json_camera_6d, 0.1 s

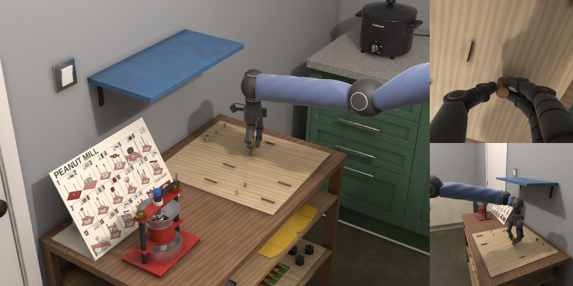R 141 4 2484, 1 87 50, 29 -48 83, 14, tips 0 -20 176, 15 16 177, -15 17 178. Base. Camera 2129, -1 -86 -51
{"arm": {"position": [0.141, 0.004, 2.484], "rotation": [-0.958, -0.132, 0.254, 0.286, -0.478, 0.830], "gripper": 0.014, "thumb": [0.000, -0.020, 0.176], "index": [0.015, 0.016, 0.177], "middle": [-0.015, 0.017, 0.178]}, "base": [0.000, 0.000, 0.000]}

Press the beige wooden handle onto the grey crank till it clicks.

{"arm": {"position": [0.126, 0.002, 2.458], "rotation": [-0.991, -0.062, 0.122, 0.137, -0.502, 0.854], "gripper": 0.000, "thumb": [0.000, -0.009, 0.172], "index": [0.015, 0.009, 0.175], "middle": [-0.015, 0.007, 0.174]}, "base": [0.000, 0.000, 0.000]}
